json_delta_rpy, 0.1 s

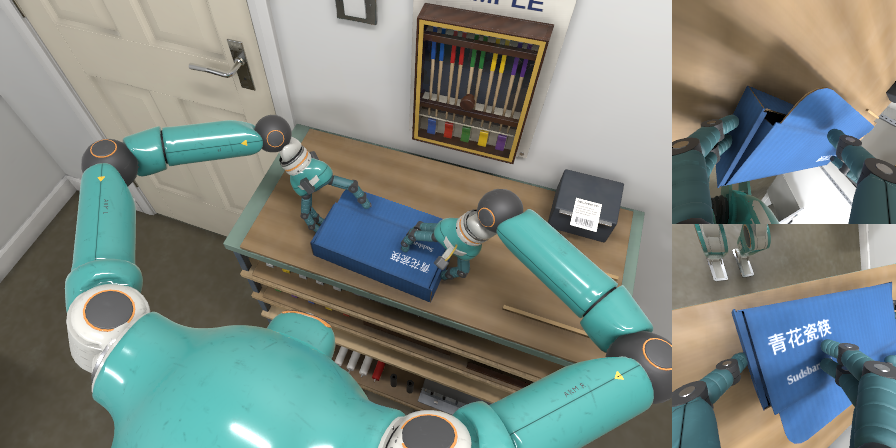R 449 -118 920, -4 46 -89, 21 87 44, 79, tips 0 -48 146, 12 48 147, -12 48 147. L 491 86 923, -5 -57 -82, 42 -75 50, 101, tips 0 57 146, 12 -57 147, -12 -65 145. Base. Camera -71 -233 1855, 48 29 -83, 39 -92 -9

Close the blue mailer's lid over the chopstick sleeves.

{"right": {"position": {"x": 0.2, "y": -1.4, "z": -0.1}, "rotation": {"roll": -0.2, "pitch": -0.1, "yaw": 0.0}, "grip": 0.50}, "left": {"position": {"x": 0.3, "y": 1.5, "z": -0.1}, "rotation": {"roll": 0.4, "pitch": -0.1, "yaw": -0.3}, "grip": 0.67, "middle": {"middle_x": 0.0, "middle_y": 1.5, "middle_z": 0.0}}}
